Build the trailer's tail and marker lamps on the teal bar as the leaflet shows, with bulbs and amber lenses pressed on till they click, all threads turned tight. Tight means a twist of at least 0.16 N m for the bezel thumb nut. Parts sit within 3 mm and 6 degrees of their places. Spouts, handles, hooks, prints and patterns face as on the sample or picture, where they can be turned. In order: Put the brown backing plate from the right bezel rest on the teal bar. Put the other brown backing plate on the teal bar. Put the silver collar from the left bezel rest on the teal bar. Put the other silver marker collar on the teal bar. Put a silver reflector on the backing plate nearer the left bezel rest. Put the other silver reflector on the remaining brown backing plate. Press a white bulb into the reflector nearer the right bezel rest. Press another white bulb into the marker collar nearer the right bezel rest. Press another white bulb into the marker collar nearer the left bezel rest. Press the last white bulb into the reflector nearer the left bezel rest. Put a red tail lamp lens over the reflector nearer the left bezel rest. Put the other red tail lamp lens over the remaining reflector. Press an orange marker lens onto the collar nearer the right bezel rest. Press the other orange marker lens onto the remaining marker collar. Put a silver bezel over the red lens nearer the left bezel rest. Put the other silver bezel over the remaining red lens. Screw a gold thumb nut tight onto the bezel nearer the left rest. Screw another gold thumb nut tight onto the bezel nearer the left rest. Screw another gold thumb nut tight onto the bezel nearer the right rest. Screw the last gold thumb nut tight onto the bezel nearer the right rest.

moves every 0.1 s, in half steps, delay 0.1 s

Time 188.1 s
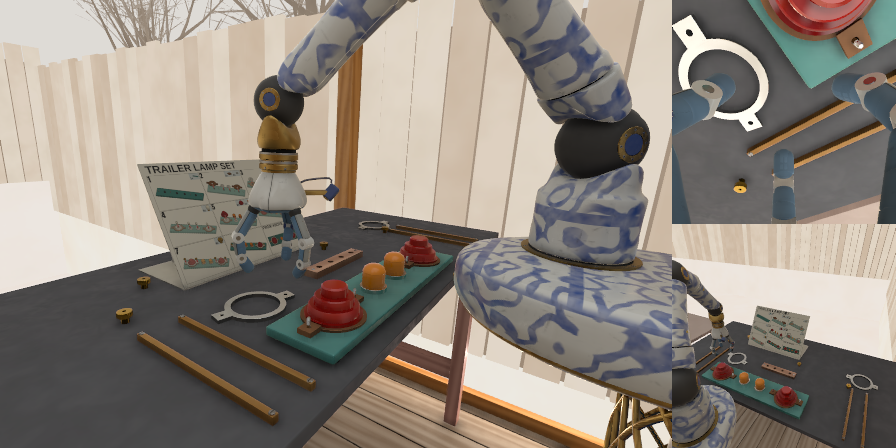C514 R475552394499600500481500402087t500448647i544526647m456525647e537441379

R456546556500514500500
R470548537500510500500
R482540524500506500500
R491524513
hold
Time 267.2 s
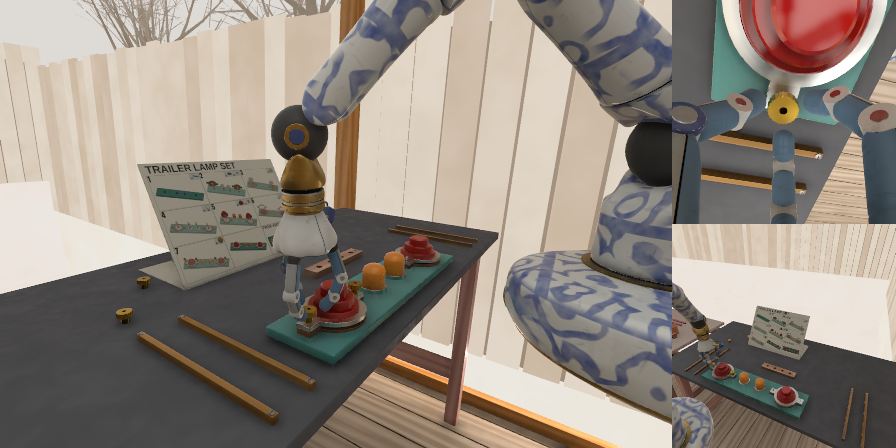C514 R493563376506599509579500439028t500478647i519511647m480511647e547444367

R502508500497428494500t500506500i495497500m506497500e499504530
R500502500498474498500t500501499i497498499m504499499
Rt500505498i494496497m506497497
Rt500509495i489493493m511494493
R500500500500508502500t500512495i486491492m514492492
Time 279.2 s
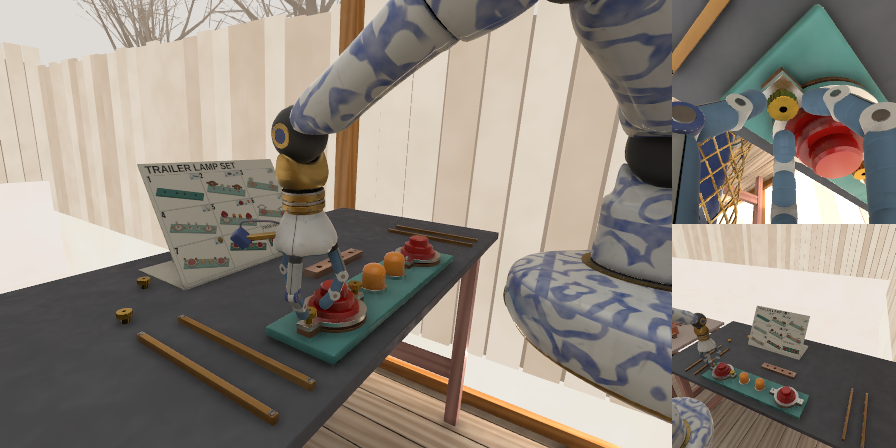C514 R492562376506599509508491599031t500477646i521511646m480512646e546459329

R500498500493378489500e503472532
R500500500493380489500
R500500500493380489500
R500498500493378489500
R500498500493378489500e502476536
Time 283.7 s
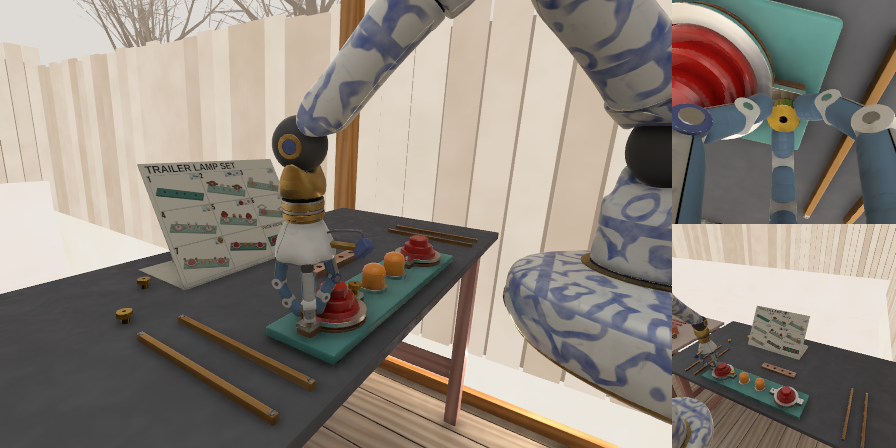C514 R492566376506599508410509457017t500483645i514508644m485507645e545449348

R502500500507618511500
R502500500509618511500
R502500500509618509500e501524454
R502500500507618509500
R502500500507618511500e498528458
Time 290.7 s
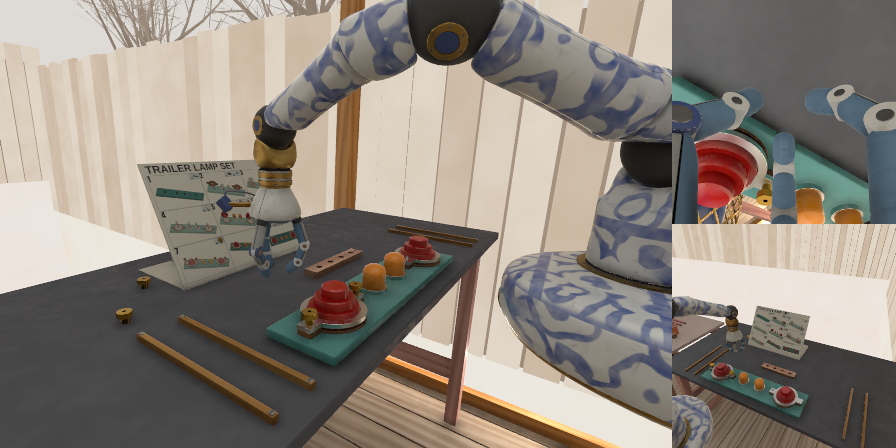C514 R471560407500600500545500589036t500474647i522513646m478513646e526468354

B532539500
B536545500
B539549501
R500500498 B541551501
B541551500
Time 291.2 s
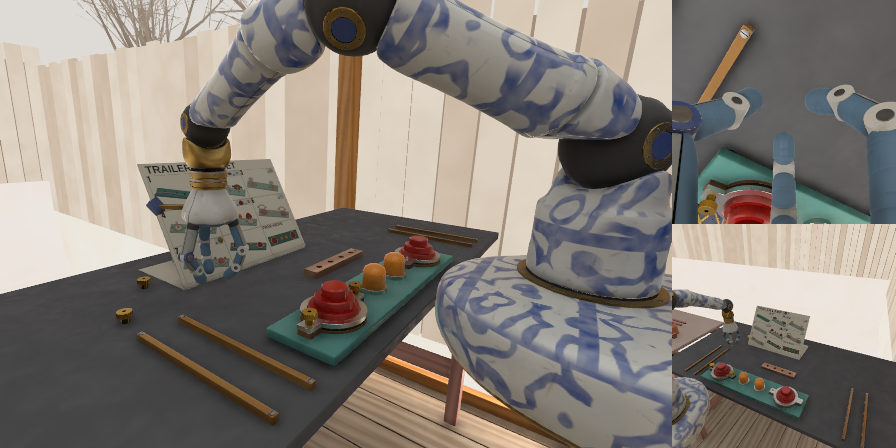C514 R442560397500600500545500589036t500474647i522513646m478513646e497468345

B539548500
B535543500
B530537500
B523530500
B516521500
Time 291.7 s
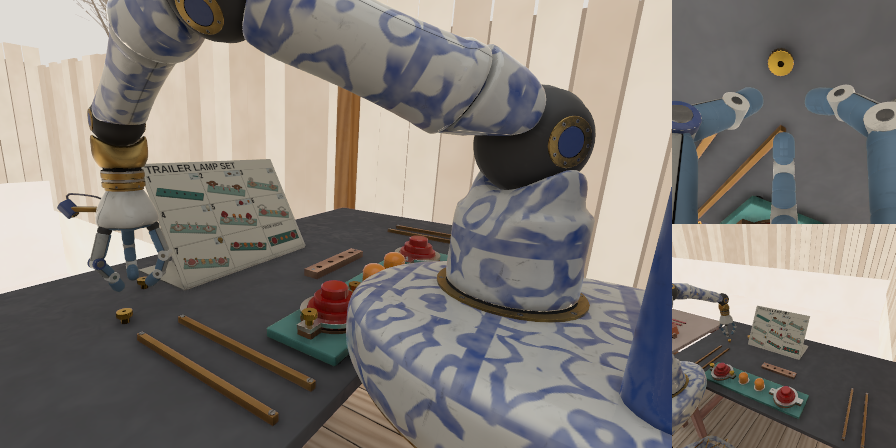C514 R415560388501600500545500589036t500474647i522513646m478513646e471468336

B508511500
hold
hold
hold
hold
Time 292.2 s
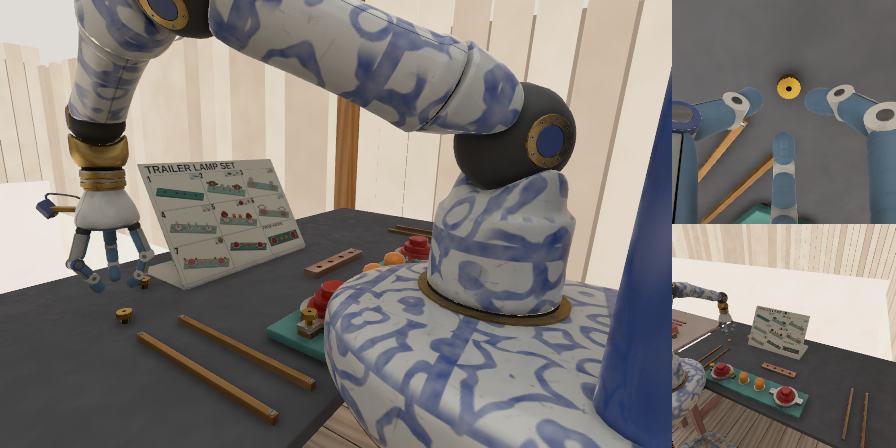C514 R412560387500600500545500589036t500474647i522513646m478513646e468468335

R500510502
R501518506
R500516504
hold
hold
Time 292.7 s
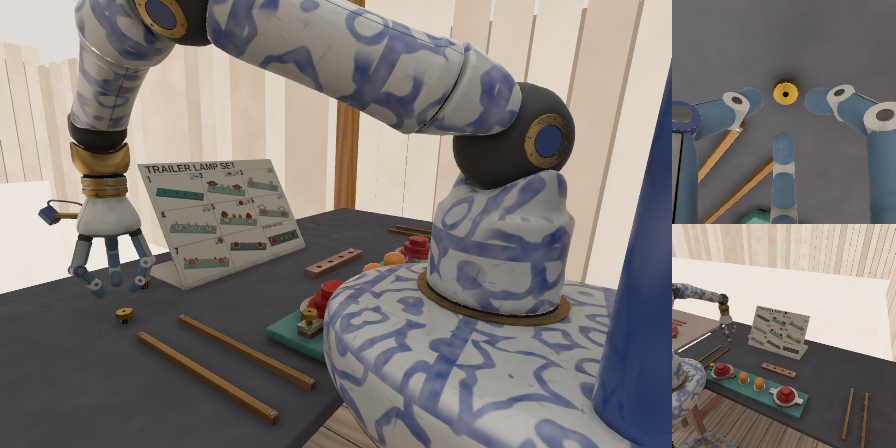C514 R412563388500600500545500589036t500474647i522513646m478513646e467470336

hold
R504518502
R506536505
R508546505
R506546503
R504538502
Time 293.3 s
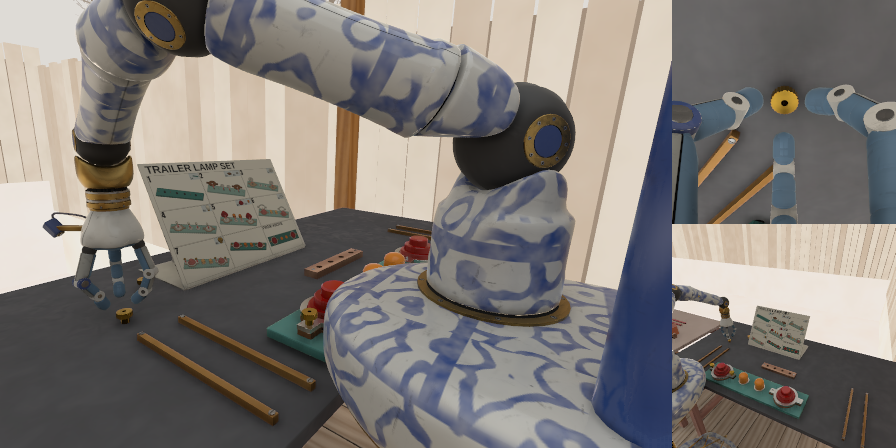C514 R413570389500600500545500589036t500474647i522513646m478513646e466474337

R502526502500502502500
R500512500
R502504498
hold
Rt500503500i499499500m502499500
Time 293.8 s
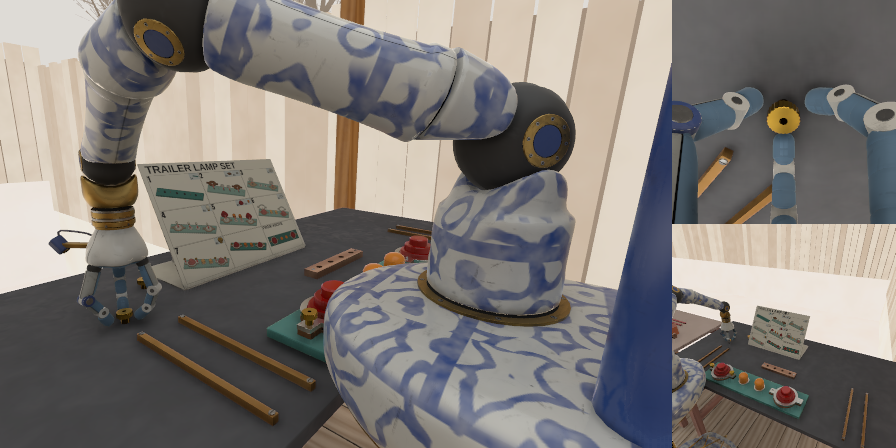C514 R414575389500600500546500589036t500474647i522513646m478513646e465475337

Rt500508500i494496500m506496500
Rt500512500i491494500m510495500
Rt500505500i491494500m509495500
Rt500505500i496498500m504498500
Rt500503498i497499498m503498498
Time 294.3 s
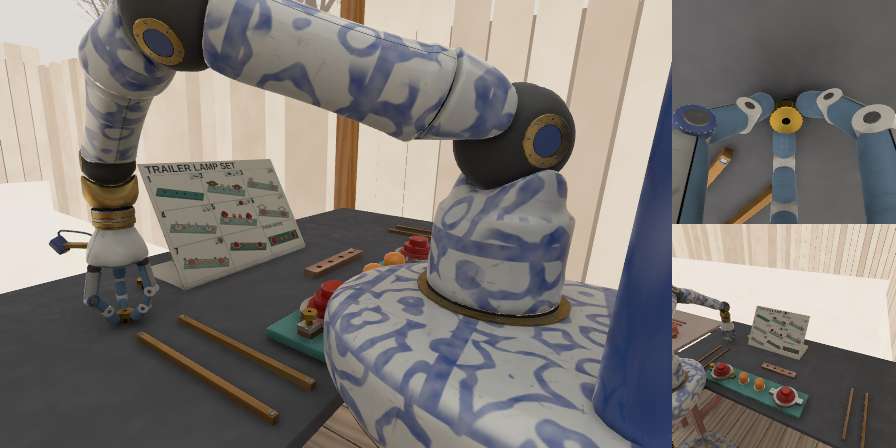C514 R414575389500600500546500589020t500482647i516509647m484509647e465475337

Rt500507497i493497496m507496496
Rt500510495i489494494m511493493
Rt500509496
hold
Rm510494495
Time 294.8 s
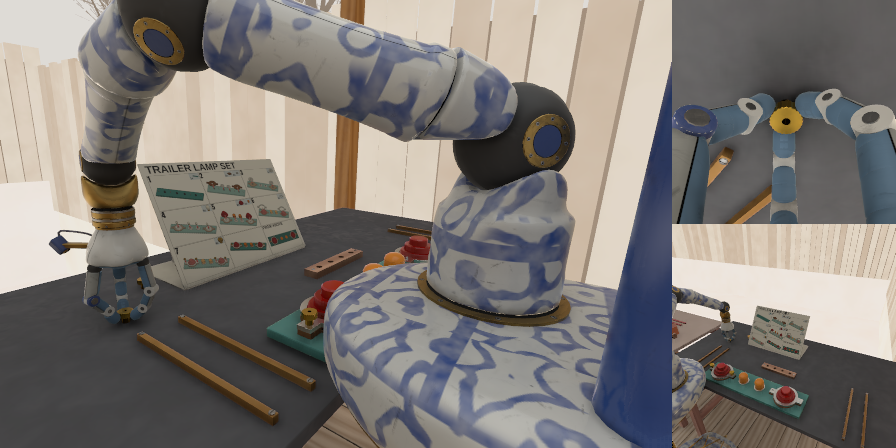C514 R414575389500600500546500589019t500484646i516509646m485509646e465475337

hold
hold
R502476502500496500500
R508454505500494500500
R531450515500486500500e515460495
R559456530500478498500e520452500
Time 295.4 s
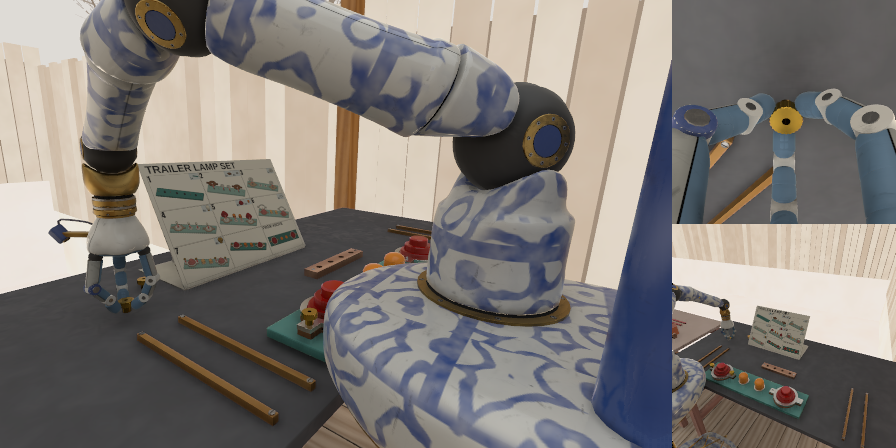C514 R416568390499600500541500591019t500484646i516509646m485509646e467470336

R590458547500468498500e527436513
R611460557500458498500e534426525
R622460564500452500500e541424536
R626462565500448498500e544430543
R626464565500446498500e547436549
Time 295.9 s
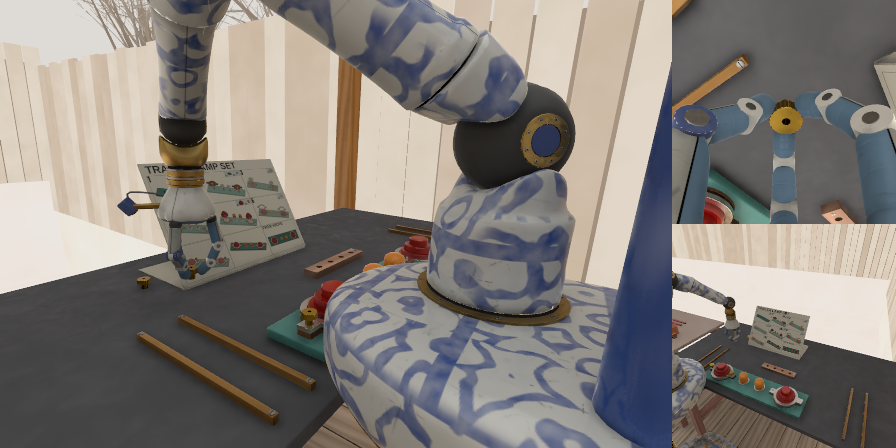C514 R444558404499600500504500600019t500484646i516509646m485509646e477451343

R626468565500442498500
R628472565498440496500
R630474567498438496500
R628478567500438498500
R630482567500438498500e554468562
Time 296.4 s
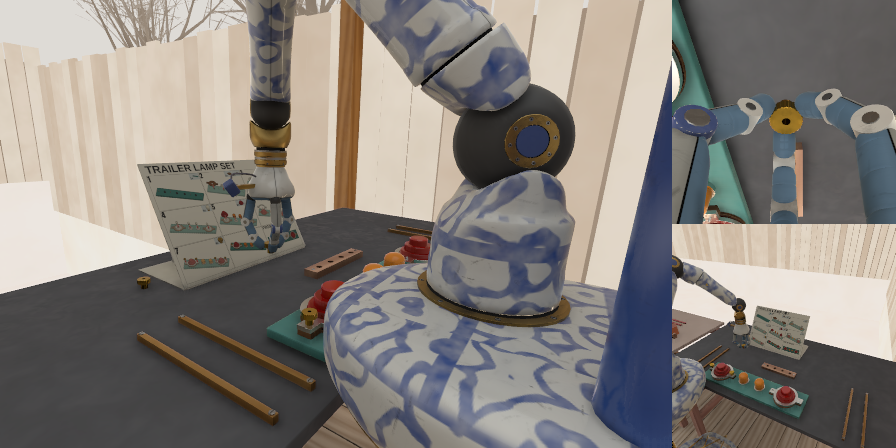C514 R478551421500600499452501588019t500484646i516509646m485509646e492437360

R630486567500438498500e552478563
R630490569500440498500e554484568
R630494567498442498500i489496495m510493495e555490570
R630498565498444498500e553498570
R630502565500446498500e553504570
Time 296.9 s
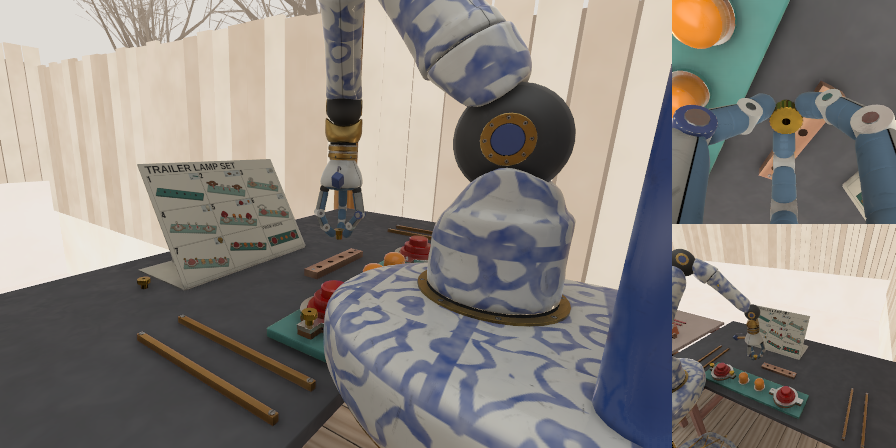C514 R512549438501600498414502550019t500484646i515509646m484509646e506433378

R628504565500448498500e555510570
R626506565500452500500e556516568
R617508560500456500500
R590520547500466498500
R559534530500478498500i490494495
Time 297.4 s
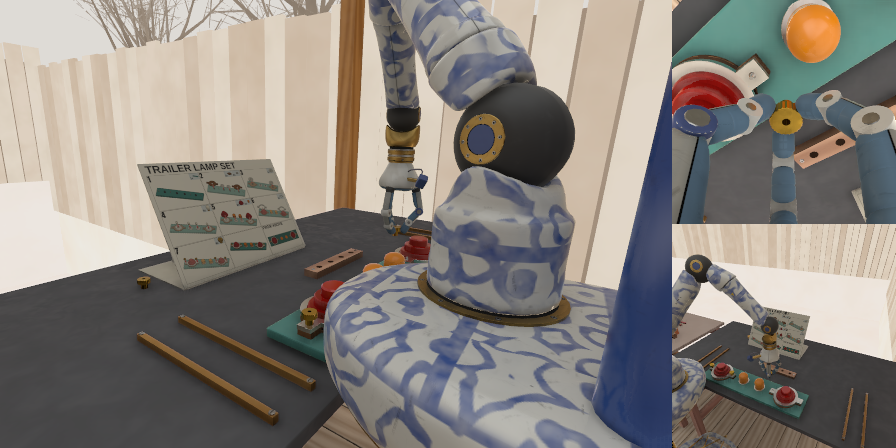C514 R543551453501600497401501512019t500484646i515510646m484509646e521437395

R529546515502488498500
R510548505
R500532500
R498512500500500500500
R500500500
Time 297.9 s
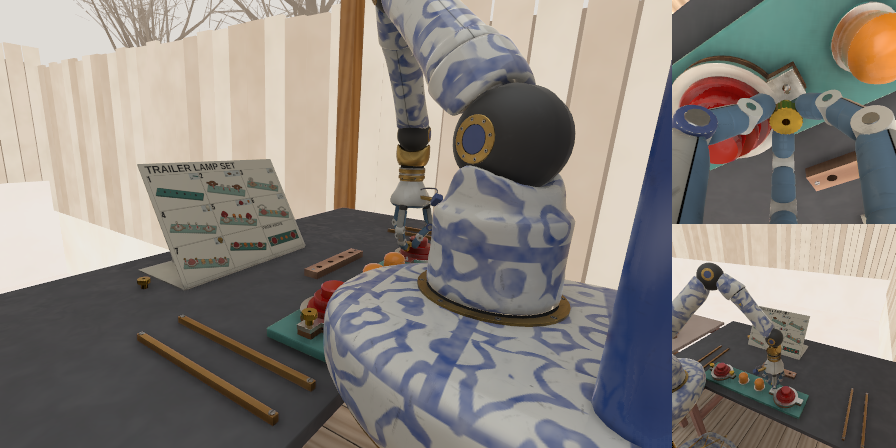C514 R546560455502600498400502507019t500484646i515509646m484509646e522442402

hold
Rm511495495
R500500496
R503500492502500502500
R503500492
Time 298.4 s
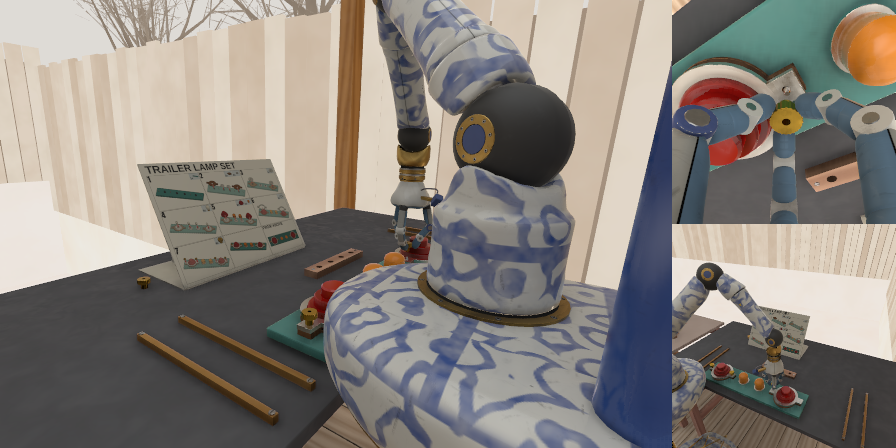C514 R547560455501600498400501506019t500484646i515509646m484509646e523442401

R505502492
R502506496500500502500
R500508498
R500508500
R500510500
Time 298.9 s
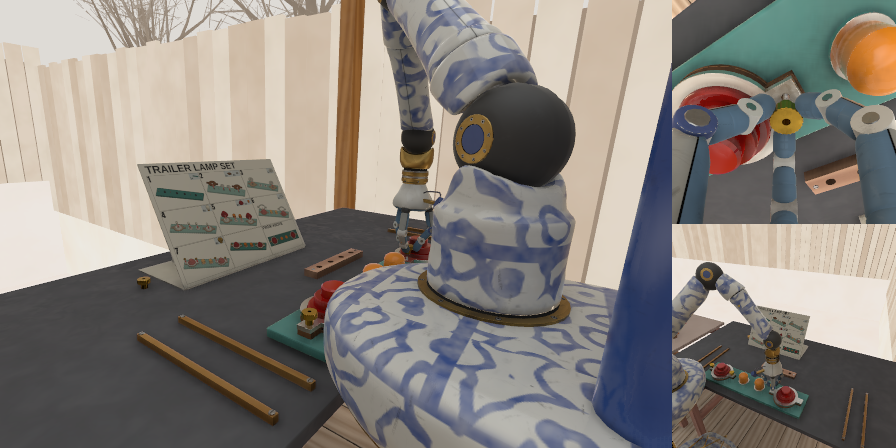C514 R547562454500600498400500506019t500484646i515509646m484509646e524442402

R500510500
R500510500
R500510498
R500508500
R500504500
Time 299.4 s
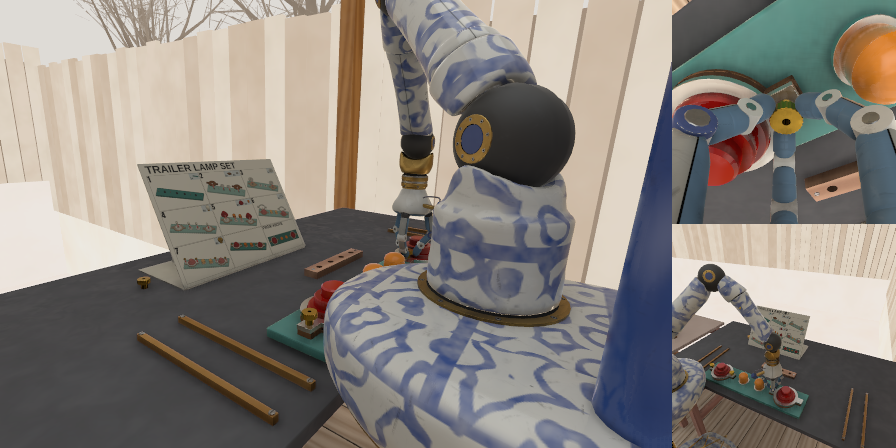C514 R547565454500600498400500506019t500484646i515509646m484509646e524443403

R500502500
hold
hold
R500498500506546499500t500509496i488493494m513492493
R500496498510592497500i487493493e459502486
R498496498512612497500m512491493
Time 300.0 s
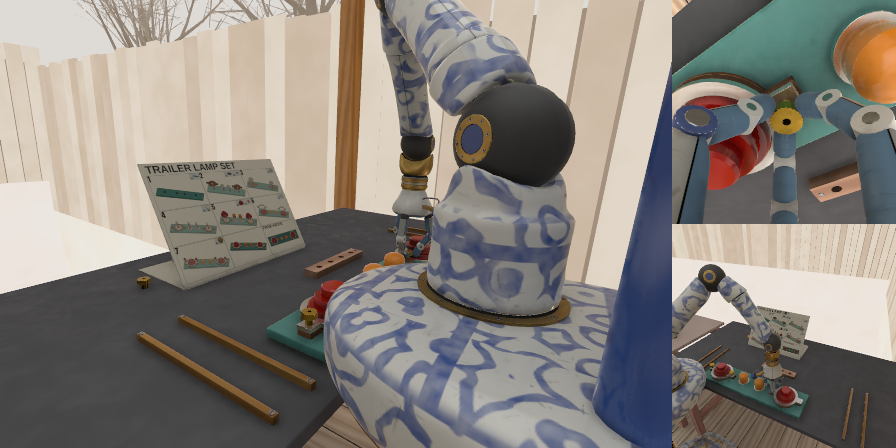C514 R547565454500600501404500528018t500484646i516508646m485510646e521443402

R500498500512612499500
R500498500512612501500t500510495
R502498500512612503500i486495493e451518489
R502498500510612505500
R502498500509614507500
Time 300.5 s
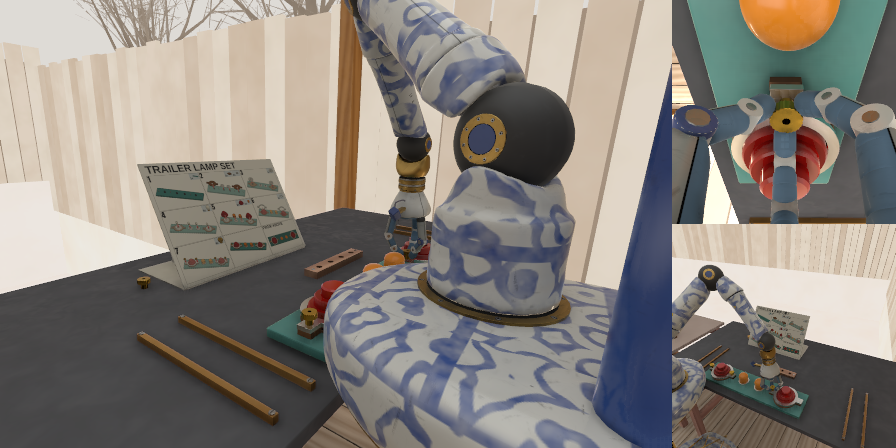C514 R547565453505600508474493596018t500484646i516508646m485510646e508447399

R504498502507614509500
R504498502507612511500e464528498
R504498500507612509500i485496493m511490493
R504498500507612509500
R506498501507612509500
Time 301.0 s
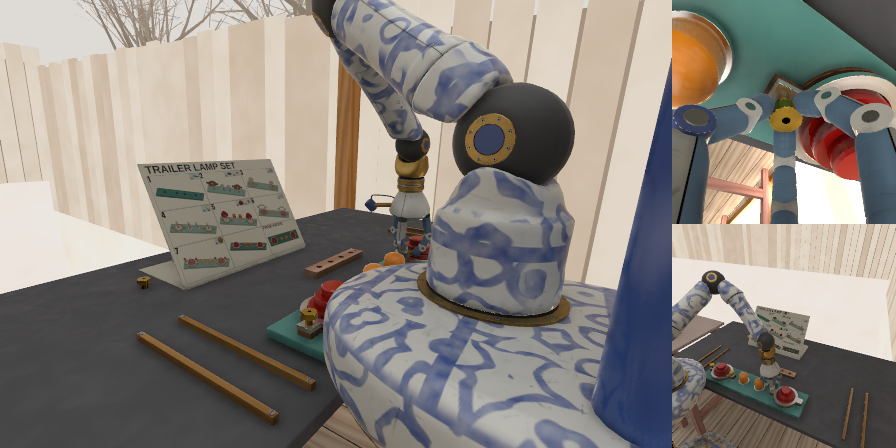C514 R546565453506599508569490571018t500484646i516507646m485509646e499454399

R506498501507612509500e472528499
R506498499507614509500i485497493m511492493
R506498499507614509500e474530499
R506498499507612509500
R506498499507612509500
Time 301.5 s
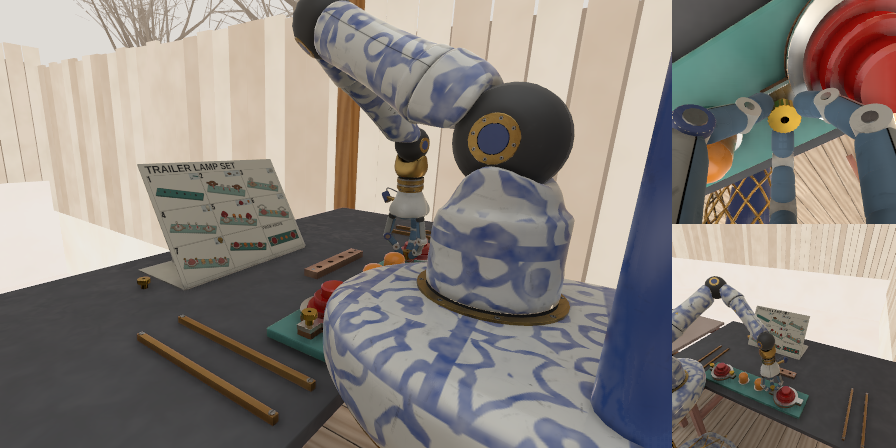C514 R546565454506599508597496477018t500483647i515507646m485507646e493462398

R504498496507612509500e482526498
R504498496507612509500i487497494
R504498496507614509500e484526498
R504498496507614511500
R504498496507612511500e488524501
